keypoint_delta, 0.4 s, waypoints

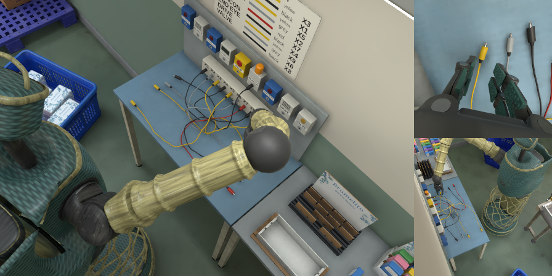R 269 1352 714, 0 100 -2, -95 0 -30, 36. Base. Camera 2272, 5 87 49, 100 -6 0

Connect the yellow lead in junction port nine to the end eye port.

R500507499501501502501501501 B500500500
